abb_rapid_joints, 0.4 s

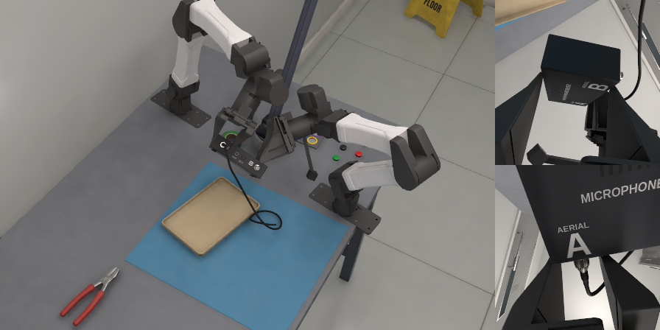R joints 75 11 82 63 140 32, 268 23 208, 81 5 -59, -33 86 -39, 42. L joints 101 -44 158 7 156 -20, 185 97 146, 83 -52 -21, 48 48 73, 74. Camera 1170 733 1395, -56 -38 -74, -62 79 6
T_ROB_R: MoveAbsJ [74.9,11.2,82.4,62.6,140.2,31.5], vmax, fine, tool0;
T_ROB_R: g_MoveTo 41.7;
T_ROB_L: MoveAbsJ [101.0,-43.8,158.0,6.7,156.0,-19.6], vmax, fine, tool0;
T_ROB_L: g_MoveTo 74.3;

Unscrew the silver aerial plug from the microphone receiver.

T_ROB_R: MoveAbsJ [76.2,14.1,78.2,66.8,142.4,36.2], vmax, fine, tool0;
T_ROB_R: g_MoveTo 41.1;
T_ROB_L: g_MoveTo 69.5;
